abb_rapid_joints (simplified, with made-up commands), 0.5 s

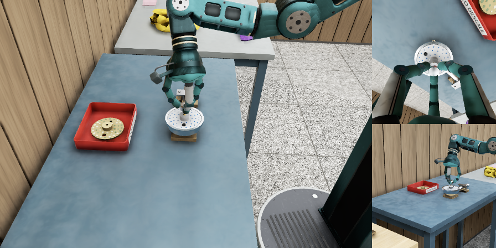R joints 16 44 54 40 -107 82, 583 -78 101, 0 0 -100, 1 -100 0, 21, tips 0 -18 152, 16 9 152, -16 9 152. Torso joints 779. Base. Camera 719 576 606, -16 -74 -65, -98 19 2
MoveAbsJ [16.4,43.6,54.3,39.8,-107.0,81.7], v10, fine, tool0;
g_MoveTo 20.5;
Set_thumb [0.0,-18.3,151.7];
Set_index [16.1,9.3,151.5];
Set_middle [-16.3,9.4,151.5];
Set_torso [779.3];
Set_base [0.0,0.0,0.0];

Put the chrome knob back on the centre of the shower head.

MoveAbsJ [16.4,43.7,51.7,39.4,-105.1,80.0], v30, fine, tool0;
g_MoveTo 5.8;
Set_thumb [0.0,-6.4,146.3];
Set_index [3.0,0.2,144.4];
Set_middle [-3.4,-0.5,144.1];
Set_base [0.1,0.0,0.0];
